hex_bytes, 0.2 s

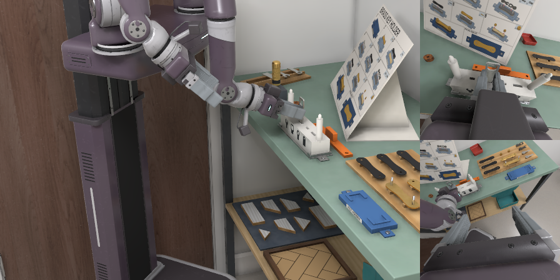R -14 508 1338, 70 71 7, 8 3 -100, 94. L 206 661 1558, 87 42 25, 27 1 -96, 17. Base. Camera 737, -2 43 90, 100 4 0

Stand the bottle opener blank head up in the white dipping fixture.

8008008008008008000007CE800816800800800FFF800800800
